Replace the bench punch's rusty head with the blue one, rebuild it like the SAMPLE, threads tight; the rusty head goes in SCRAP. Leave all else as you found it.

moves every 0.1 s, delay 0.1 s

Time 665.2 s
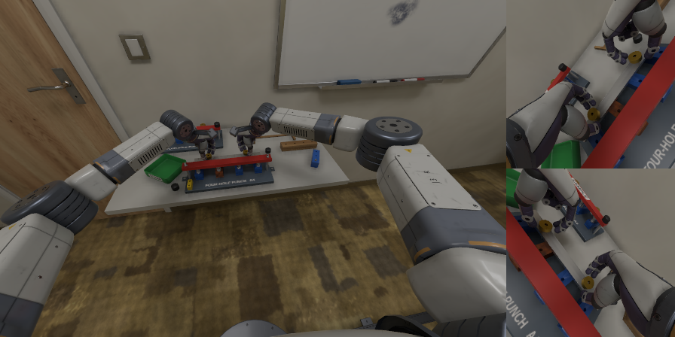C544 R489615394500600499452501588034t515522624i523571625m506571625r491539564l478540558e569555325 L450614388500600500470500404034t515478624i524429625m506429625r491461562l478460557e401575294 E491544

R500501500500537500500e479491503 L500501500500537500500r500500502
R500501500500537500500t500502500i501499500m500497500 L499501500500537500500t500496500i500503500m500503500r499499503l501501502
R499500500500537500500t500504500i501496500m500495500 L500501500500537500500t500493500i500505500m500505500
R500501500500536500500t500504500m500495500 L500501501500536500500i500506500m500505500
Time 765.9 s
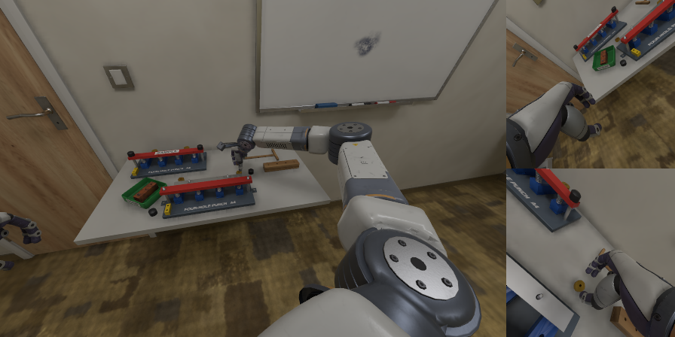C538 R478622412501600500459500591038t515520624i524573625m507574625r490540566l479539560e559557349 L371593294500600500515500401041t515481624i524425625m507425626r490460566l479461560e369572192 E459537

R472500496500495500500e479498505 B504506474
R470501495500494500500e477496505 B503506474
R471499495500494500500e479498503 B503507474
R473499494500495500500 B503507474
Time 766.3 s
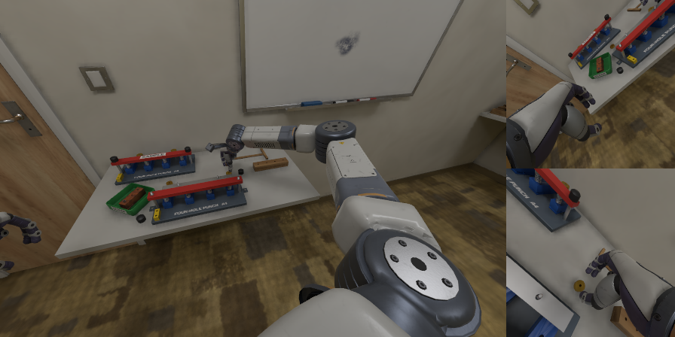C538 R466622410500600500452500588038t515520624i524573625m507574625r490540566l479539560e551557351 L371593294500600500515500401041t515481624i524425625m507425626r490460566l479461560e369572192 E459537

R471500494500495500500 B503507474
R471501494500495500500 B503506474
R473500494500495500500 B503507474
R474500493500495500500 B502507475
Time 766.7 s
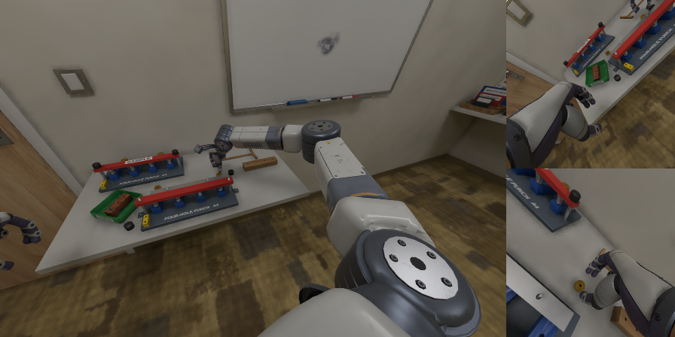C538 R454622408500600500446500584038t515520624i524573625m507574625r490540566l479539560e542558352 L371593294500600500515500401041t515481624i524425625m507425626r490460566l479461560e369572192 E459537

R473499492500495500500 B502507475
R473499492501495500500 B502506475
R474500493500495500500 B502506476
R475501492500495500500e481499498 B502506476
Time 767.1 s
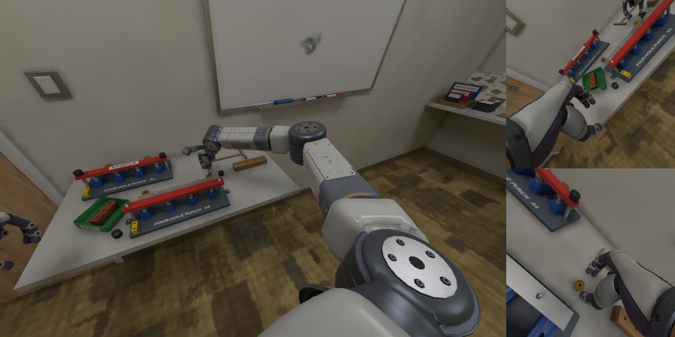C538 R443622405500600500440500580038t515520624i524573625m507574625r490540566l479539560e533559352 L371593294500600500515500401041t515481624i524425625m507425626r490460566l479461560e369572193 E459537

R475500492500495500500e479500498 B502506477
R475500491500496500500e480499497 B502506477
R476500491500496500500 B501506478
R478500492500496500500 B501506479
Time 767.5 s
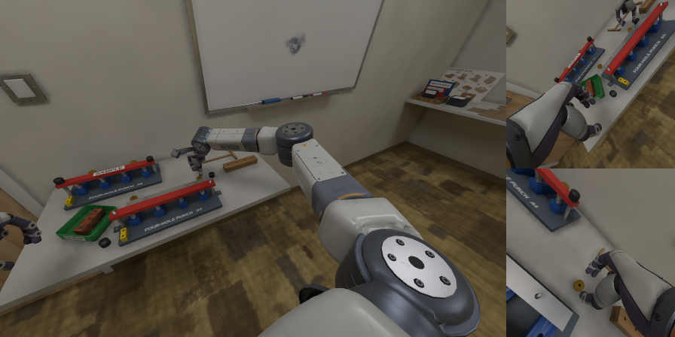C538 R433622401500600500435500576038t515520624i524573625m507574625r490540566l479539560e524559351 L371593294500600500515500401041t515481624i524425625m507425626r490460566l479461560e369572192 E459537

R479500491500496500500 B501505479
R479500492500496501500 B501505479
R480501492500496500500 B501505480
R481500492500496500500 B501505481
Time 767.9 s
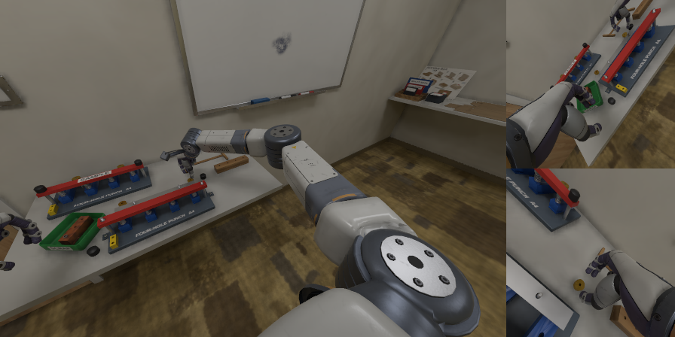C538 R424623398500600500430500572038t515520624i524573625m507574625r490540566l479539560e517560350 L371593294500600500515500401041t515481624i524425625m507425626r490460566l479461560e369572192 E459537

R481500491500496500500 B500505483
R482499492500497500500 B500505483
R483499493501497500500 B501504484
R484500493501497500500 B501504484
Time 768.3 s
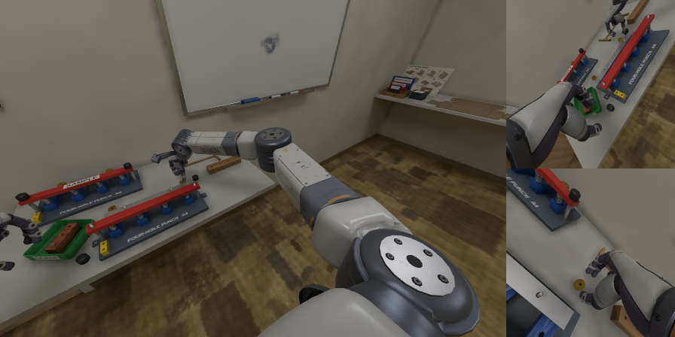C538 R416623394500600500427500568038t515520624i524573625m507574625r490540566l479539560e511561348 L371593294500600500515500401041t515481624i524425625m507425626r490460566l479461560e369572192 E459537

R485502493500497500500 B500504486
R487500493500497500500 B500504486
R487499493500497500500 B500503488
R488500495 B500503489
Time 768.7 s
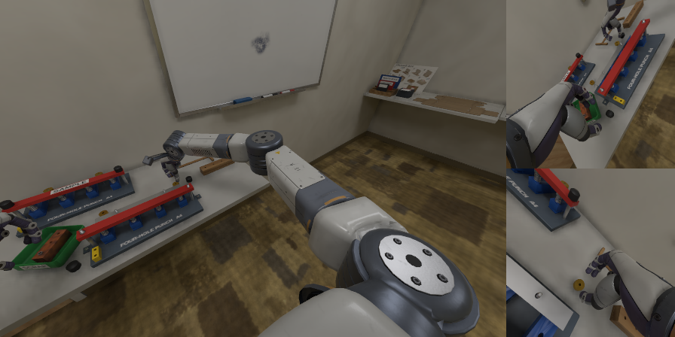C538 R410623391500600500424500565038t515520624i524573625m507574625r490540566l479539560e505562346 L371593294500600500515500401041t515481624i524425625m507425626r490460566l479461560e369572192 E459537

R489501495500498500500 B500503490
R491500495500498500500e493497496 B500502490
R492500495500498500500 B500502491
R493499496 B501502492
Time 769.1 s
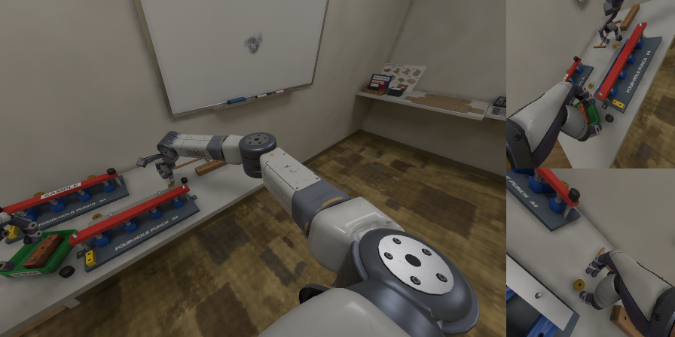C538 R406623389500600500422500562038t515520624i524573625m507574625r490540566l479539560e501563344 L371593294500600500515500401041t515481624i524425625m507425626r490460566l479461560e369572192 E459537

R494500497500499500500 B500502494
R494500497 B500501495
R496500497500499501500 B500501496
R497500499
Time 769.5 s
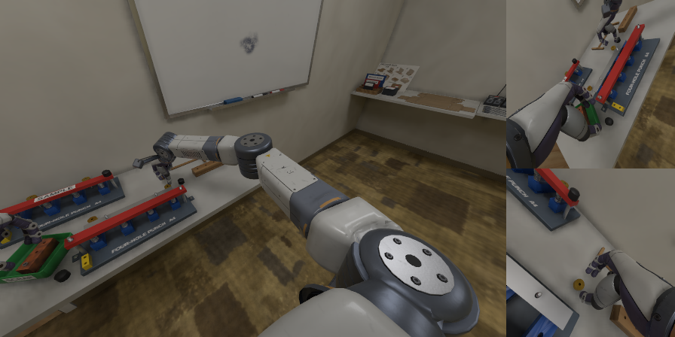C538 R403623387500600500421500561038t515520624i524573625m507574625r490540566l479539560e499563343 L371594294500600500515500401041t515481624i524425625m507425626r490460566l479461560e369572192 E459537

B500500498
R499499499
hold
hold
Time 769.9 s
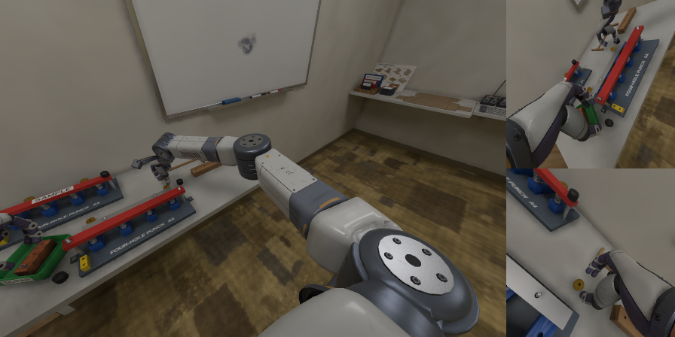C538 R402623387500600500421500561038t515520624i524573625m507574625r490540566l479539560e498563343 L371594294500600500515500401041t515481624i524425625m507425626r490460566l479461560e369572192 E459537

hold
hold
hold
E508500
E532501
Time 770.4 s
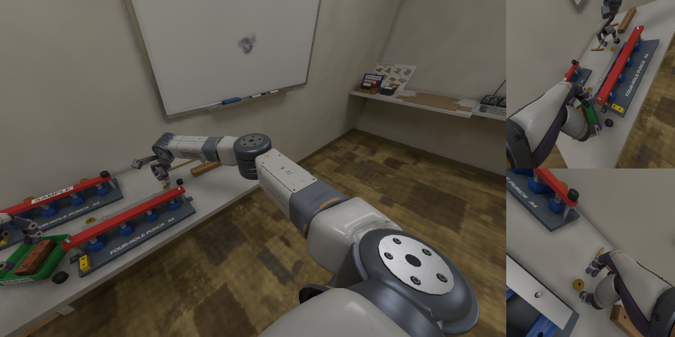C538 R402623387500600500421500561038t515520624i524573625m507574625r490540566l479539560e498563343 L371594294500600500515500401041t515481624i524425625m507425626r490460566l479461560e369572192 E459537

E565501
E598502
E618502
E620502
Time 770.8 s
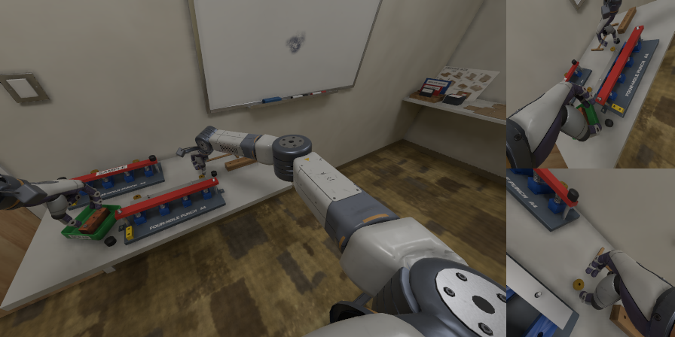C538 R449623407500600500440500580038t515520624i524573625m507574625r490540566l479539560e529563338 L394593326500600500488500401041t515481624i524425625m507425626r490460566l479461560e365572228 E475538

E604502
E571501
hold
hold
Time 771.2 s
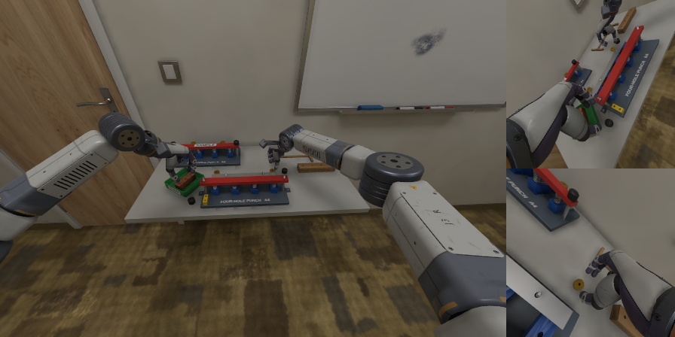C539 R526623412500600500477500597038t515520624i524573625m507574625r490540566l479539560e572563317 L443593360500600500449500414041t515481624i524425625m507425626r490460566l479461560e377572282 E498538

hold
hold
hold
hold
R499503500500502500500 L503500508500498500500t500499500i500501500m500502500
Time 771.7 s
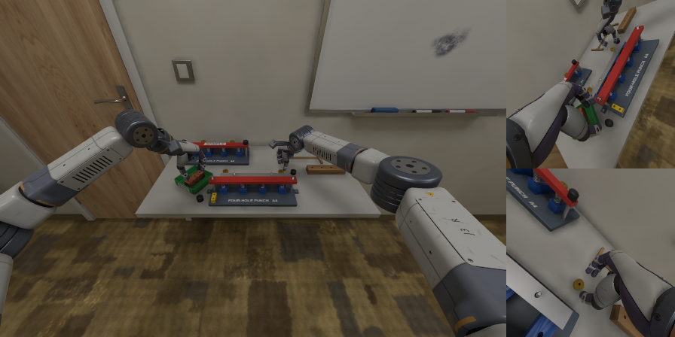C538 R532623411500600500480500598038t515520624i524573625m507574625r490540566l479539560e575563314 L447593361500600500446500416041t515481624i524425625m507425626r490460566l479461560e379572286 E500538

R498506500500505500500 L506500518500496500500t501495500i500502500
R498508500500506500500 L512500534500492500500t500499500i499500500m500501500
R498507500500506500500 L516501548500489500500i500501500
R499505500500504500500 L519501556500487500500t500502500
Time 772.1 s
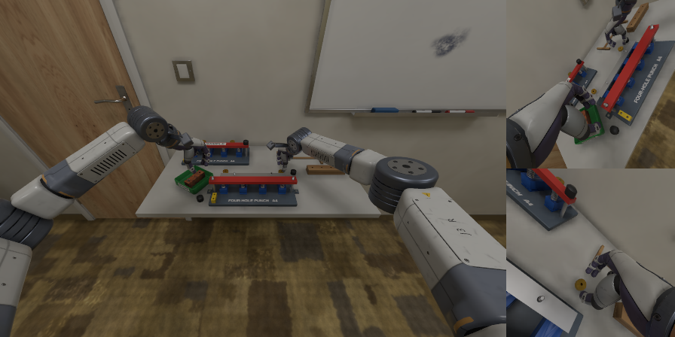C538 R531625411500600501486499599038t515520624i524573625m507574625r490540566l479539560e574563314 L451593371500600500453500412037t515479624i523426625m506426625r490460566l479461560e384572291 E500538

L520503558500487500500
L518512554500488500500
L516524547501489501500i500499500
L513539539501491501500e535505515
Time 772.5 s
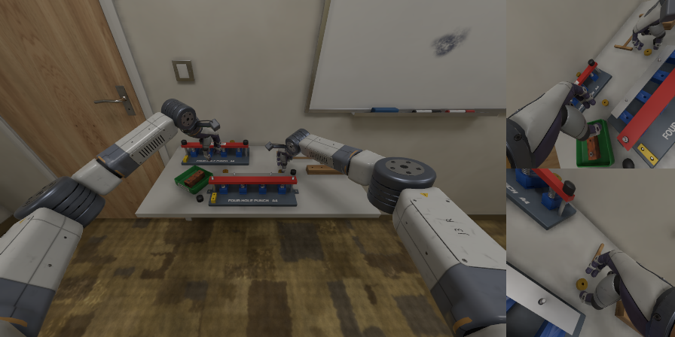C538 R531626411500600501489499599038t515520624i524573625m507574625r490540566l479539560e573564314 L458596394501600499469499405039t515480624i524427625m507426625r490460566l479461560e402570305 E500538

L510550532501492500500
L508555527501493500500
L508553524501494500500
L506541518501496500500
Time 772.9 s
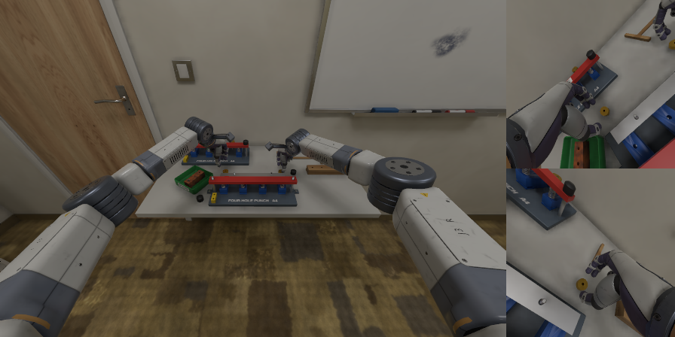C539 R531626411500600501489499599038t515520624i524573625m507574625r490540566l479539560e573564314 L462616406500600499480499402039t515480624i524426625m507426625r490460566l479461560e416574310 E500538

L504527512501497500500
L501513505
L500505502
hold
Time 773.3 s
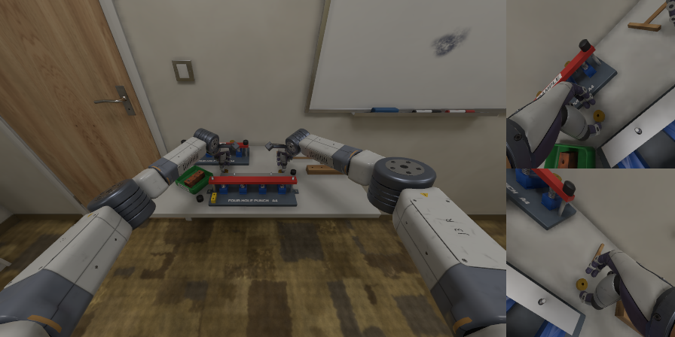C538 R531626411500600501489499599038t515520624i524573625m507574625r490540566l479539560e573563314 L463626411500600500483500401039t515480624i524426625m507426625r490460566l479461560e425578312 E500538

hold
R500503501 L501503500
R500507501 L500507500
R499513500499500500500 L500513500
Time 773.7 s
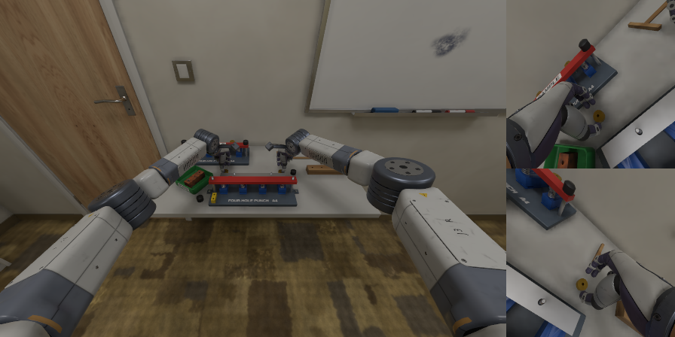C538 R531626411500600501489499599038t515520624i524573625m507574625r490540566l479539560e573564315 L463626411500600500483500401039t515480624i524426625m507426625r490460566l479461560e425578312 E500538

R499516500 L500515500
R500514500 L501514500
R501509500 L500509500
L500504500
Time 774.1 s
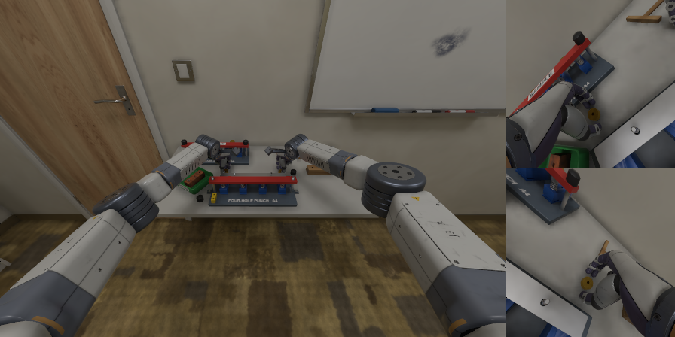C539 R531632411500600500489500599038t515520624i524573625m507574625r490540566l479539560e571567314 L464632411500600500483500401039t515480624i524426625m507426625r490460566l479461560e426580311 E500538

hold
hold
Rt500506500i500494500m500494500 Lt500494500i500506500m500506500
Rt500512500i500488500m500488500 Lt500488500i500512500m500512500
Rt500512500i500487500m500488500 Lt500488500i500512500m500513500
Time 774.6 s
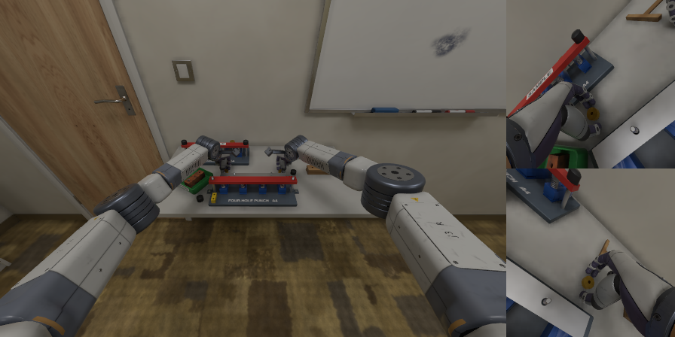C538 R531632411500600500489500599036t515521624i524572626m507572625r490540566l479539560e571568314 L463632411500600500483500401037t515479624i524427625m507427626r490460566l479461560e427581311 E500538

Rt500501500i500498500m500499500 Lt500498500i500501500m500502500
Rt500506498i499499499m499499499r500500499l500501499 Lt501494498i499501499m500502498r500500499l500500499
Rt501513496i499497498m499496497r500500497l500500497 Lt501486496i499504498m499504497r500500497l500500497
Rt501513496i499495498l501500497 Lt502484495i499507498m499507497l501500497
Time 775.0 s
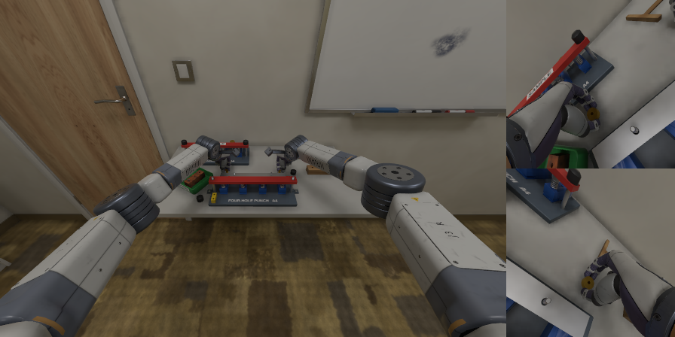C538 R531632411500600500489500599023t515528624i524565626m506566625r490540566l479539559e571567314 L464632411500600500483500401023t515472625i524434625m507435626r490460566l479461560e427581311 E500538

R500500500t501508497r500500497l501500497 Li499508498r500500497
Rt500509497i499493498m500493498r500500497l501501497 Lt501485496i499509498m500509497r500500497l501499497
Rt500510498
Ri500494499m500494499r500500497l500500498 Li498510497r500500497l500500498
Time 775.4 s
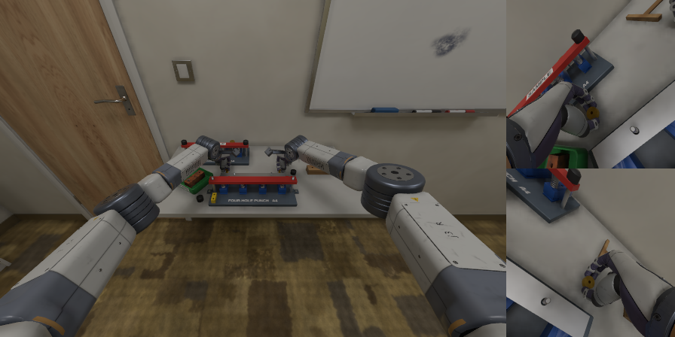C538 R531633411500600500489500599020t515529623i523564625m506565625r490540562l479539555e571568314 L463632411500600500483500401020t515470624i524435625m506436625r490460562l479461556e427581311 E500538

Rl500500498 Li498509497m500507497r500499497l500500498
Ri499495499m500495498r500501497l500500498
hold
R500499500 L500499500t501484495i499508498r500499498l500499498
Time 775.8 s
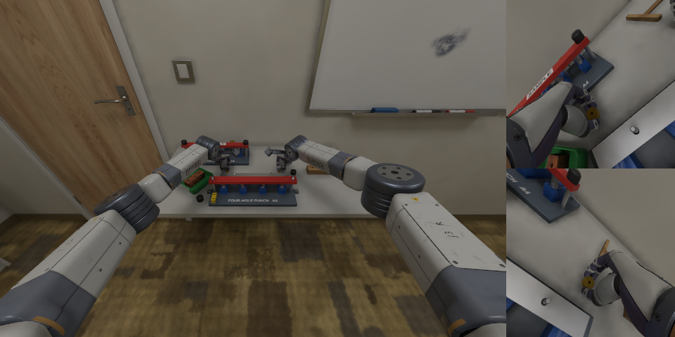C538 R531632411500600500489500599020t515529624i524563625m506565625r490540559l479540553e571568314 L463632411500600500483500401020t515471624i523436625m506436625r490459559l479460553e427581311 E500538

R500495500r500501498l500501499 L500495500
R500490500 L500490500
R500488500 L500487500r499499499l500499499
R500488500r499501499l500501499 L500488500
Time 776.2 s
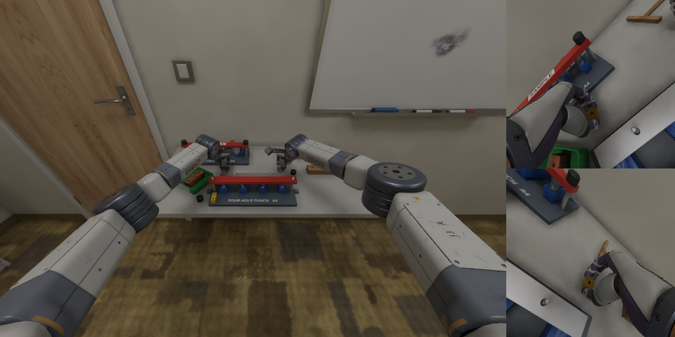C539 R531631411500600500489500599020t515529624i523563625m506565625r490542556l479541551e571567314 L464631411500600500483500401020t515470624i524435625m506436625r490459557l479459551e426580311 E500538

R500492500 L500493500
hold
hold
hold
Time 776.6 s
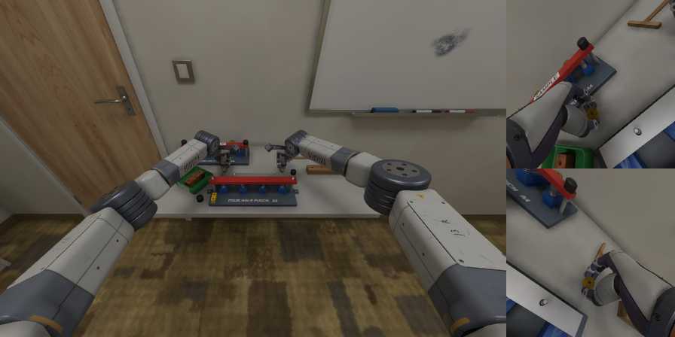C539 R531627411500600500489500599020t515529624i523563625m506565625r490542556l478542551e572565314 L464627411500600500483500401020t515470624i524435625m506436625r490458556l478459551e426579311 E500538

R498492497500495500500 L502492497500497500500
R495482493500488500500 L504483493500494500500
R491469488500477500500e517485497 L509472487500487501500
R487464483500469500500 L513466481500481501500e492486502
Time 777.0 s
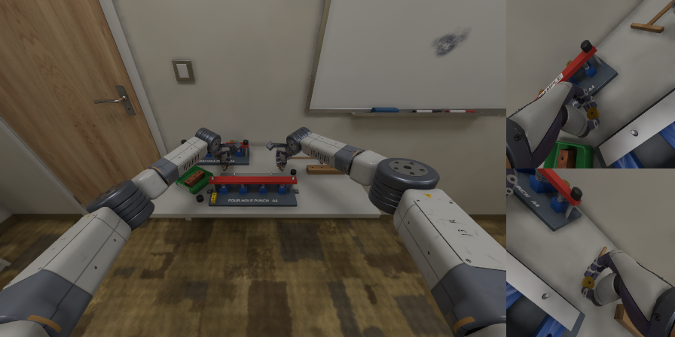C539 R529623409500600500478500598020t515529624i523563625m506565625r490542556l478542551e574564314 L465623409500600500489500401020t515470624i524435625m506436625r490458556l478459551e424578311 E500538

R485469480500463500500t500512497m500494498r500501500 L518469474500474500500
R484481478500460500500t500514496i499494498 L521479470500469500500
R483492478500459500500t500515495i499493498m500493497 L522493470500469500500
R484498479500460500500t501516495m500492497 L519501474499473500500
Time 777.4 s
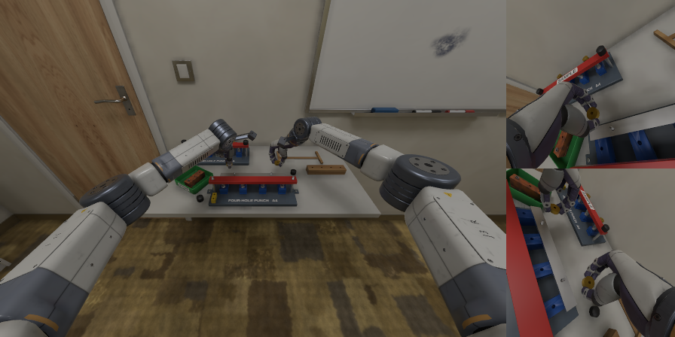C538 R523612401501600500432500573020t515529624i523563625m506565625r490543556l478542551e580561313 L472612399500600501526501404020t515470624i524435625m506436625r490458556l478459551e423575312 E500538

R485502481499462500500t501513496i499494498m500493497 L513505482499481500500
R487504483499468500500t501514496i499493498m500492497 L507505490499489500500
R491505488500478501500t501515496 L502504496
R495505494500488500500t501513496i499494498m500493497
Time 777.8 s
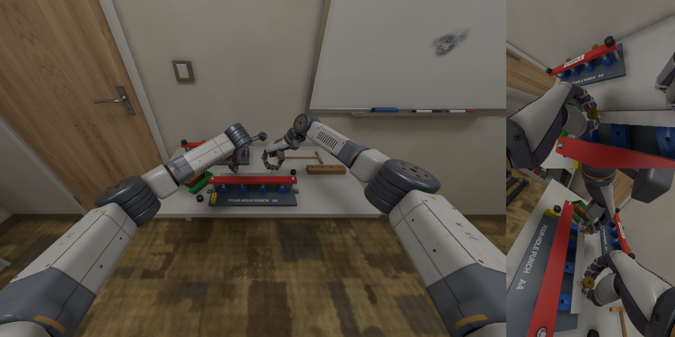C539 R517613393500600500405500532019t515530624i524563625m506565625r490543556l478542551e574565314 L477614392500600500548500412020t515470624i524435625m506436625r490458556l478459551e428576313 E500538

R498503498500495500500t501510498i499496499m500494498
R499501499t501510497
hold
hold
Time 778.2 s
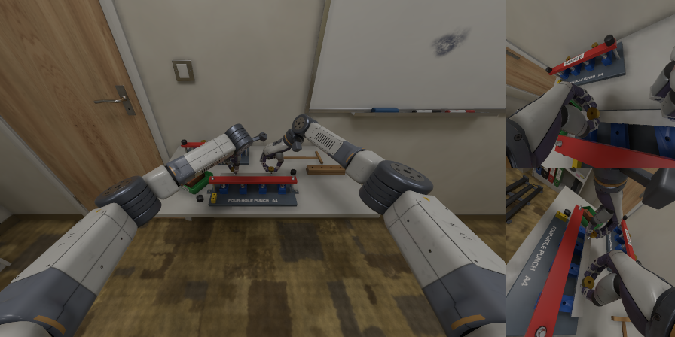C539 R516614392500600500403500525020t515529624i523563625m506565625r490543556l478542551e572566314 L477614392500600500548500412020t515470624i524435625m506436625r490458556l478459551e429576313 E500538

hold
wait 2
R501500501
hold
hold
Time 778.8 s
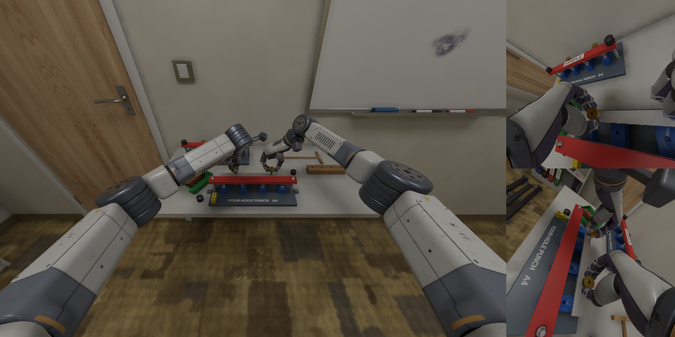C538 R517614392500600500403500526020t515529624i523563625m506565625r490543556l478542551e572566314 L477614392500600500548500412020t515470624i524435625m506436625r490458556l478459551e429576313 E500538

hold
R500501499 L501502500
R500503499 L501504500
R501507500 L501507500m500506498r500499500
R501509500 L500509500
R500509500 L500509500
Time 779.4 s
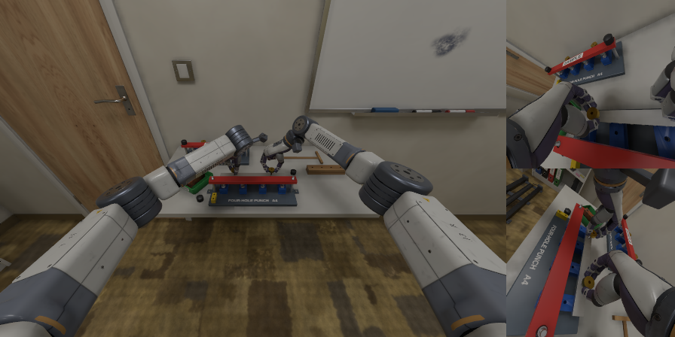C538 R517615392500600500403500526020t515529624i523563625m506565625r490543556l478542551e572567314 L477615392500600500548500412020t515470624i524435625m506436625r490458556l478459551e429577313 E500538

R500506500 L500506500
R500503500 L500503499
R500501500
L500501500
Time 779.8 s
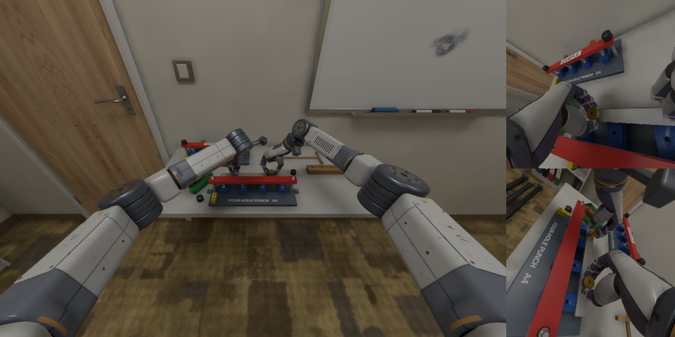C538 R517618392500600500403500526020t515529624i523563625m506565625r490543556l478542551e571568314 L477618392500600500548500412020t514470624i524435625m506436625r490457556l478459551e429578312 E500538

hold
R500501500500503500500t500513497i499494498m500493497 L500501500500503500500t502481494i499511497m500508497
R500501501500517499500t501517495i499491497m500491496e521497494 L500501500500517500500t503475490i498514495m499511495
R500500501500533499500t501518494m499490496 L500501500500533500500t503474490m499512495
R500500501500541500500t502521493i498490497m499489496 L500500500500541500500t503473490i497515495m499513496e467498493
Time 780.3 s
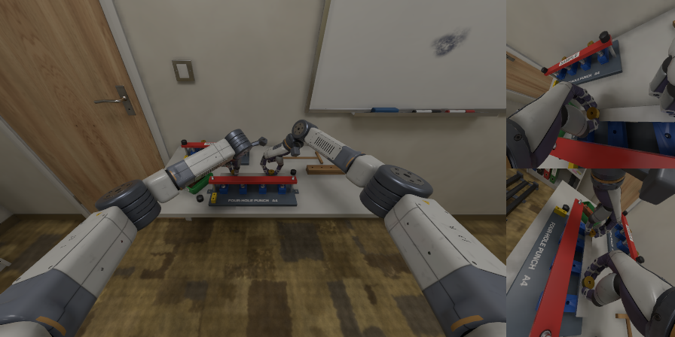C538 R517618392500600500406500534019t515529624i524563625m507565625r490543556l478542551e574568314 L477618392500600500541500409019t515470624i524436625m506436625r490457556l478459551e427579312 E500538

R500500501500541501500t502524492i498489497m499488496 L500500501500541500500
R500500501500540501500t503527490i498487496m500486495 L500500501500540500500i498516495
R500501500500541500500e504493499 L500501500500541499500
R500501500500542500500m500486494e496504501 L500501500500542499500
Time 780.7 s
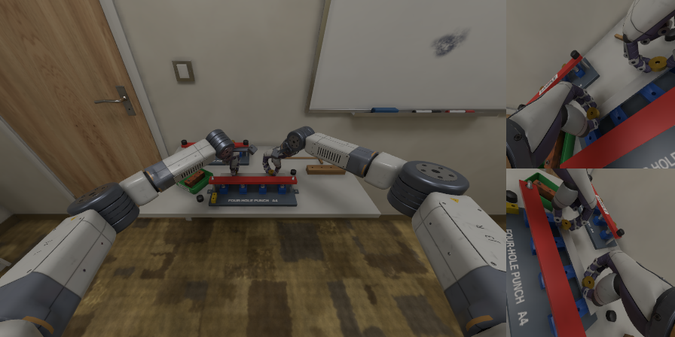C538 R517618393501600500439501579018t515530624i524562625m506564625r490543556l478542551e584563311 L477618392499600500485500401019t515470624i524436625m505437626r490457556l478459551e415578309 E500538

R500501500500544500500 L500501500500543500500
R501501501500545500500 L500501500500544500500t502474490i497514495
R501501500500546500500 L500501500500546500500i497513495m501511495
R501501500500547500500 L500501501500546500500t502473489i497514495m501512495
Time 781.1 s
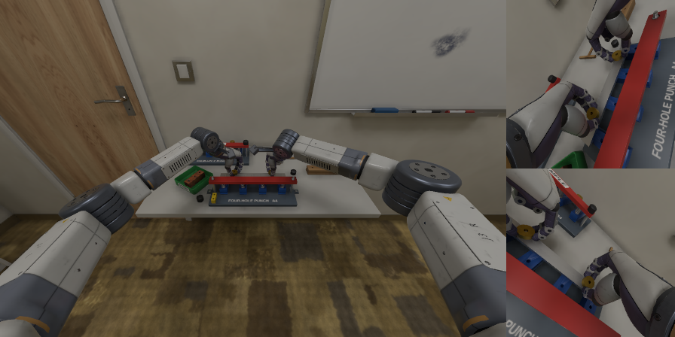C538 R517618393500600500495500600018t514530624i525562625m507565625r490543556l478542551e580564313 L477618392500600500431500427018t515470624i525437625m505437626r490457556l478459551e414578308 E500538

R501501500500540500500t502516495i498492498m499491497e465498509 L500501501500540500500t501483495i498509497m500507497
R500501500500523500500t500503500i500499500m500498500 L501500500500524500500t500497500i500502500m499501500
R500500500499509500500t500498500i500502500m500502500 L501500499500510500500t499502500i500499500m499498500
R501500500499503500500t500496500i500504500m500504500 L501500500500503501500t499503500i500496500m500496500
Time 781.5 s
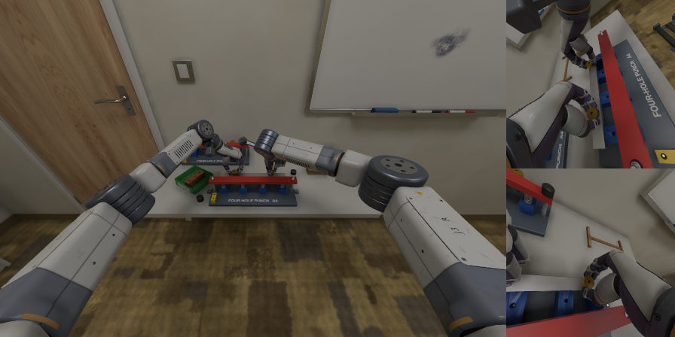C538 R517618393500600501546499589020t515529624i525563626m507565626r490543556l478542551e569563315 L477618392500600500404500471019t516471624i524436625m505437625r490457556l478459551e426575313 E500538

R500499500t500493499i500508499m500507499r500499501l500499501 L500499500t500506500i500492500m500491500r500501501l500501501
Rt500493500i499508500r500499502l501497503 L500498500t500506500m501492500r500502504l501502503
R499498500500492500500t500497500i499505500m500503500r500498506l500499504 L500498500501493500500i499496500m501496500r500501503l501502505
R499499500500476500500i499501500r500499504l501499503 L499499501500477500500t500501500r500501507l500501503e472505492
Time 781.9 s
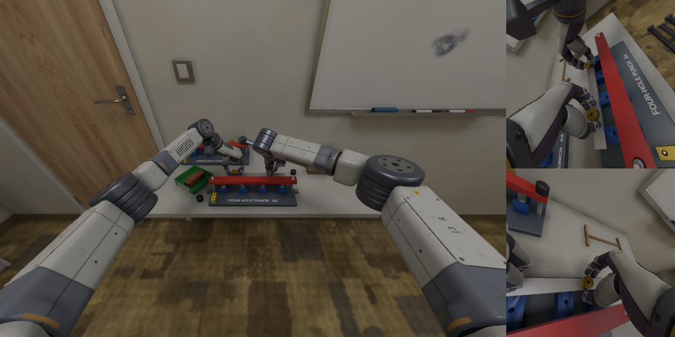C539 R517618392500600500549500587033t515522624i525570625m507572625r490542557l478540552e568563315 L477618392500600500403500474033t515477625i525429625m505429626r490458558l478460552e427574313 E500538

R500499500500463500500r500499507l501500506 L499500500500463500500l500500502
R501499500500458500500 L500500499500457500500r500501505l500499503
R501499499500458501500r500499503e528501492 L502500499500458500500r500500502
R501501500500458501500r500500501 L501501500500458499500r500500501l500500502
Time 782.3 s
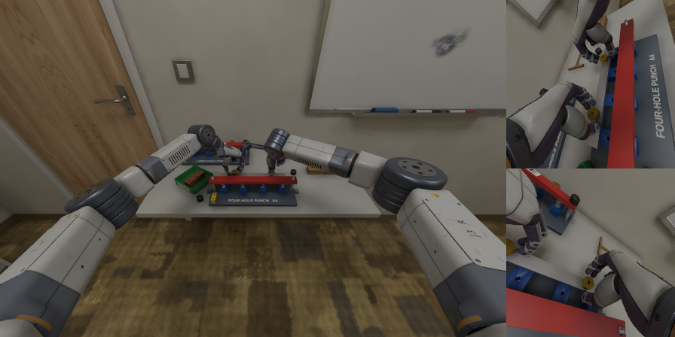C538 R517617393501600499507500600035t515522624i524572625m507572625r490541565l479539558e578563313 L477617392499600500423499436035t515478625i524428625m506428626r490460565l478461556e415576309 E500538

R501501500500458501500m499499500r500500501 L500500500501458499500m501500500l500500501
R500502500500459501500 L500501500500458500500
R500500501500460501500 L500500501500459500500l501500501
R501501501501460500500 L501500501500459500500
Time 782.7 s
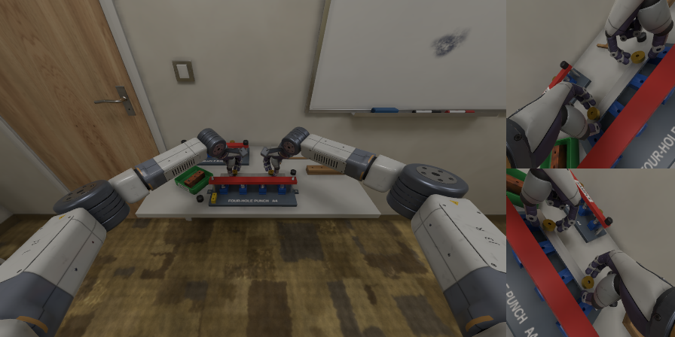C538 R517618392500600499450501587034t515522624i524572625m506571625r490540566l479539559e585566311 L477618392500600500472500404035t515478625i524428625m506428626r490460566l478460558e413576309 E500538

R500501501501459500500t500504500i500496500m500495500 L500500501500459500500t500494500i500505500m500506500l501501501
R499501500500458500500 L500501500500459500500
R500501500500462500500t500504500i500496500m500495500 L500501500500462500500t500495500i500505500m500506500
R499501499500476500500t500503500i500496500m500496500 L500501500500476500500t500496500i500505500m500504500
